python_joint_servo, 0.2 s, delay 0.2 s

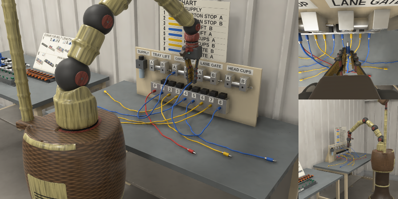R joints 23 36 8 84 1 47 -9, 671 -274 229, 8 -2 -100, -25 -97 0, 13. Torso joints 341. Base. Camera -930 -726 805, 85 37 -38, 39 -92 -2
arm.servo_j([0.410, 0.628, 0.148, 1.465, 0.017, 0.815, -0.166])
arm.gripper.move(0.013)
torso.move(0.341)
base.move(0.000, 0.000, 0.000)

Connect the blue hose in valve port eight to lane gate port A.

arm.servo_j([0.405, 0.662, 0.136, 1.417, 0.016, 0.830, -0.156])
arm.gripper.move(0.000)
